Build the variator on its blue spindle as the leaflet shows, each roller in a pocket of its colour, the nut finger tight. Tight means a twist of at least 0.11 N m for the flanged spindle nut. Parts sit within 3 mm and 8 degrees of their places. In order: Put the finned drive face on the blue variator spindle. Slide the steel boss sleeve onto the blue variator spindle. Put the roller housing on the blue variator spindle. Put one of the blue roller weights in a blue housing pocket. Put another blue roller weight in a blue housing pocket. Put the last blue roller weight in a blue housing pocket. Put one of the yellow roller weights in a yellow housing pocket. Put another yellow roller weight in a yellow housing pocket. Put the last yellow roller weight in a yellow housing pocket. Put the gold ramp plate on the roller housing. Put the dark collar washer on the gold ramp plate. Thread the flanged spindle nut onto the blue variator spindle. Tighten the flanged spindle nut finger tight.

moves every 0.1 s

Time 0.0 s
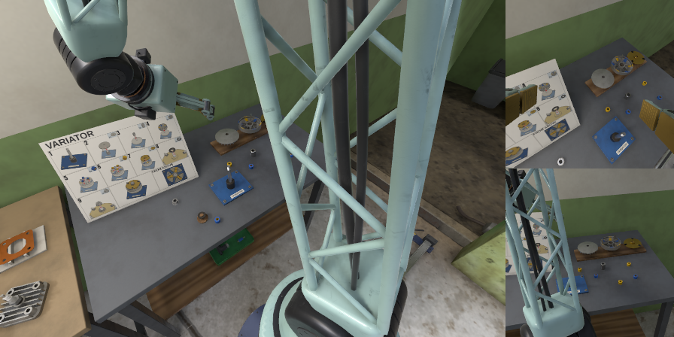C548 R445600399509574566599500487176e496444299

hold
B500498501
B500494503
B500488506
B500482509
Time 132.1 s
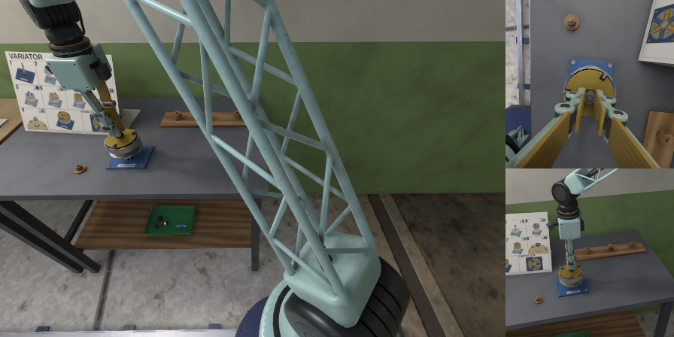C548 R386616401500600500511500599018e462469335

R500500500500542500500
R500500500500537500500
R500500500500523500500
hold
hold
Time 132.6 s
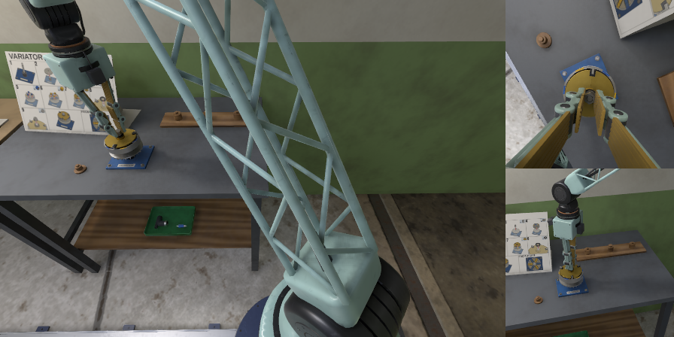C548 R386616401500600500552500585018e462469335

R500500500500500500510
R500500500500500500508
hold
hold
hold
R500500500500489500500
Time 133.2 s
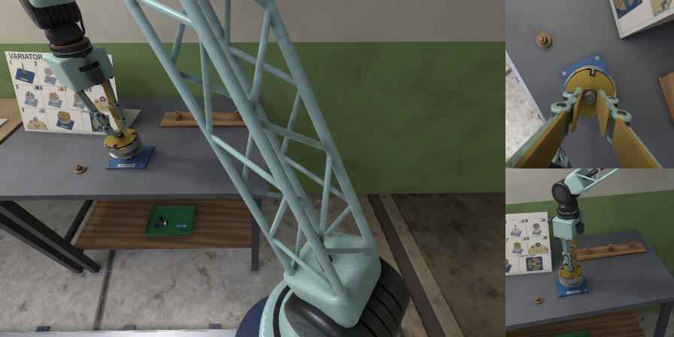C548 R386616401500600500552500585026e462469335

R500500500500473500500
R500500500500462500500
R500500500500459500500
R500500500500459500500
R500500500500459500500
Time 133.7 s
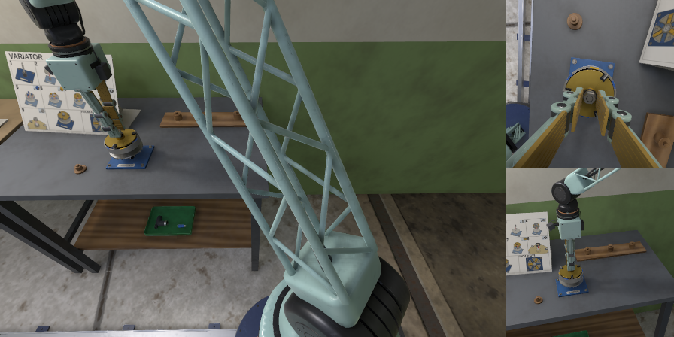C548 R386616401500600500491500600026e462469335

R500500500500459500500
R500500500500459500500
R500500500500459500500
R500501500500459500500
R500501500500459500500
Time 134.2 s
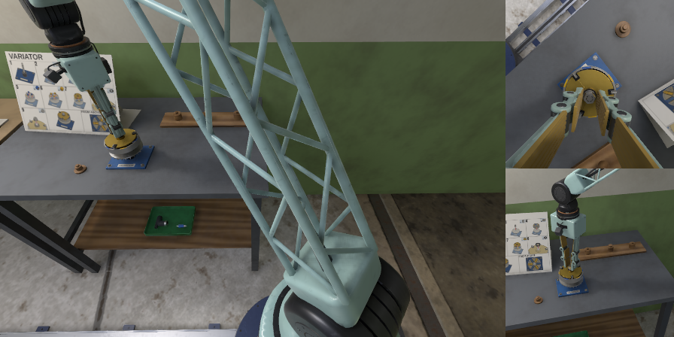C548 R386616401500600500425500566026e462469335

R500500500500459500500
R500499500500459500500
R500500500500459500500
R500500500500459500500
R500500500500459500500
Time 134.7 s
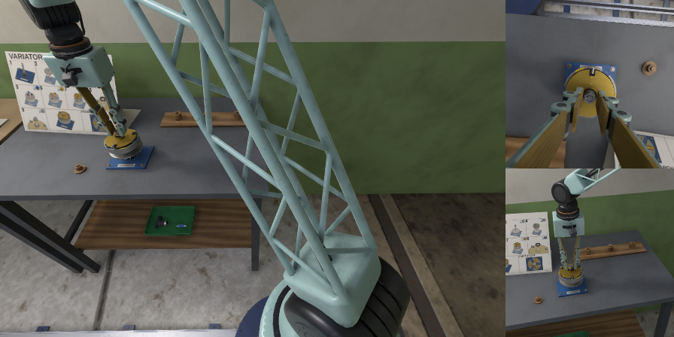C548 R386616401500600500400500496026e462469335

R500500500500459500500
R500500500500459500500
R500500500500459500500
R500500500500459500500
R500500500500459500500
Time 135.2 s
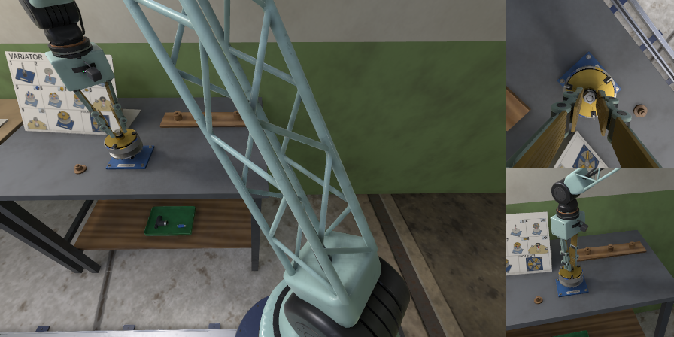C548 R386616401500600500430500429026e462470335

R500500500500459500500
R500500500500459500500
R500500500500459500500
R500500500500459500500
R500500500500459500500
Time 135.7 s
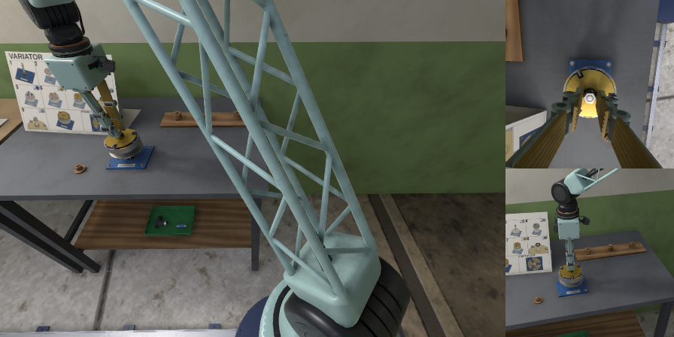C548 R386616401500600500499500400026e462470335

R500500500500459500500
R500500500500459500500
R500500500500459500500
R500500500500459500500
R500500500500460500500
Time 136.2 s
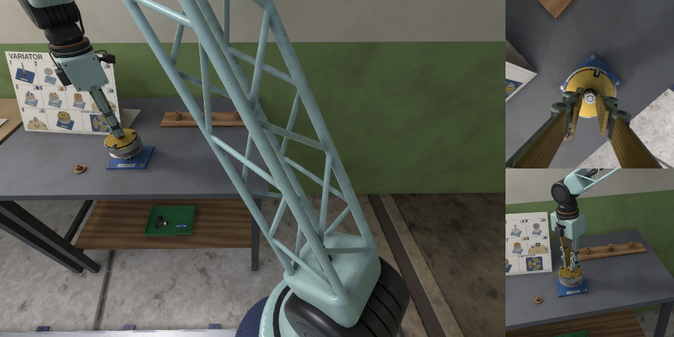C548 R386616401500600500568500426026e462470335

R500500500500459500500
R500500500500459500500
R500500500500459500500
R500500500500463500500
R500500500500478500500
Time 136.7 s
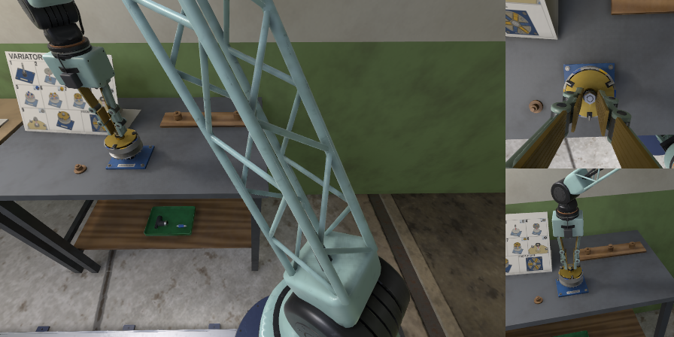C548 R386616401500600500600500491026e462470335

R500500500500492500500
hold
hold
R500500500500501500474
hold
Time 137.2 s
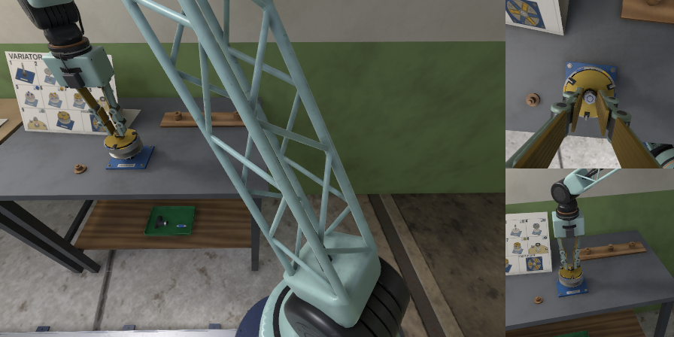C548 R386616401500600500600500498026e462470335

hold
hold
hold
hold
R500500500500503501500
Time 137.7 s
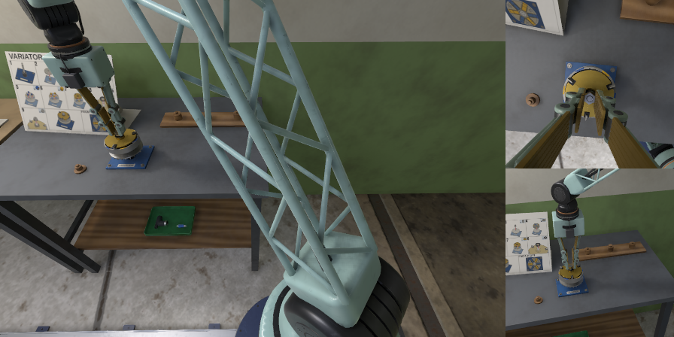C548 R386616401500600500600500497018e462470335

R500500500500518501500
R500500500500533500500
R500500500500541500500
R500500500500541500500
R500500500500541500500
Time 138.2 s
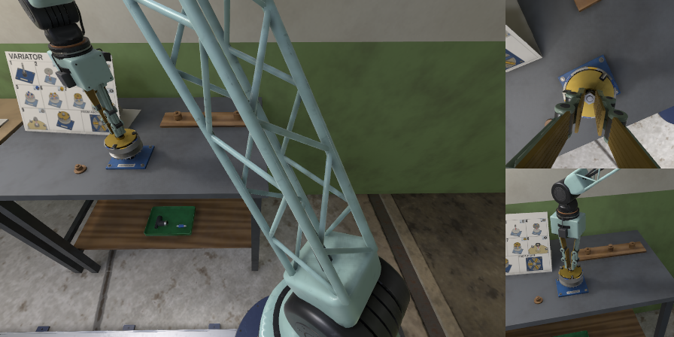C548 R386616401500600500579500439018e462469335

R499500500500541500500
R499500500500541500500
R499500500500541500500
R500500500500541500500
R500500500500541500500
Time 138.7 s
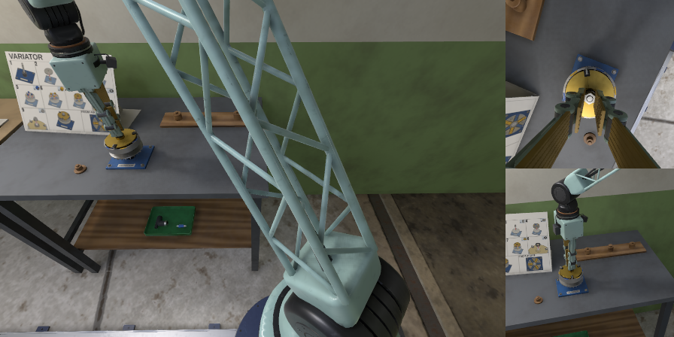C548 R386616401500600500516500401018e462470335

R499500500500541500500
R499500500500541500500
R499500500500541500500
R500500500500541500500
R499500500500541500500
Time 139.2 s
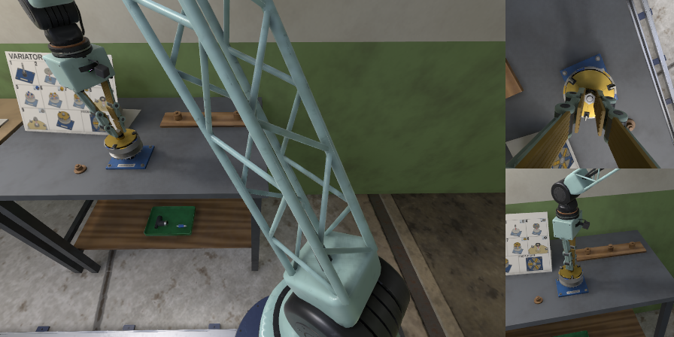C548 R386616401500600500443500418018e462470335

R499500500500541500500
R499500500501541500500
R500500500501541500500
R500500500500541500500
R500500500500541500500
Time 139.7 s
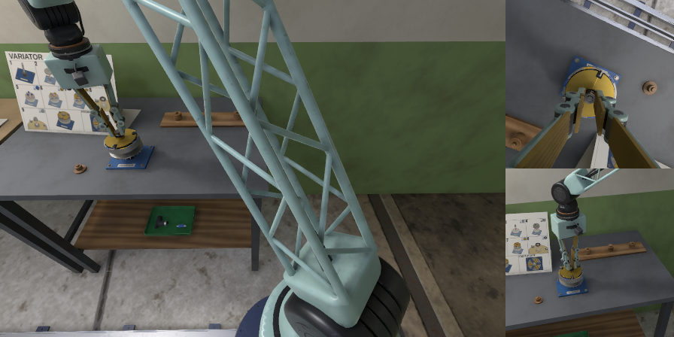C548 R386616401500600500402500479018e462469335

R500500500500541500500
R500500500500541500500
R500500500500541500500
R500500500500541500500
R500500500500541501500
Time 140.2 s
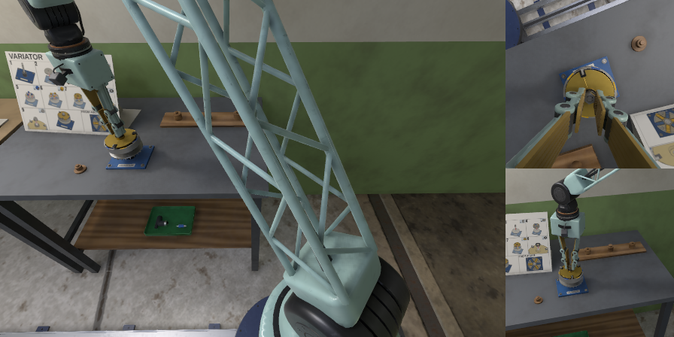C548 R386616401500600500415500552018e462470335

R500500500500541500500
R500500500500541500500
R500500500500541500500
R500500500500541500500
R500500500500541500500
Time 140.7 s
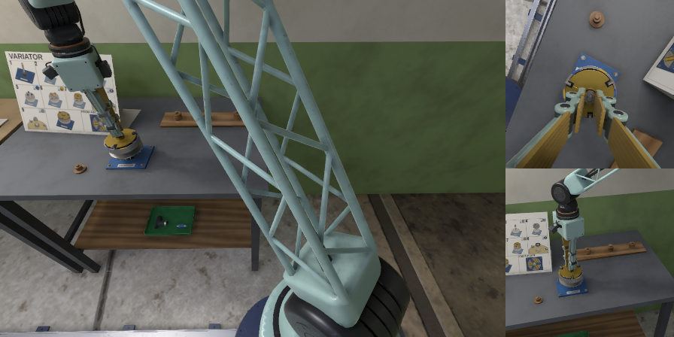C548 R386616401500600500474500597018e462470335

R500500500500541500500
R500500500500541500500
R500500500500541500500
R500500500500541500500
R500500500500530500500
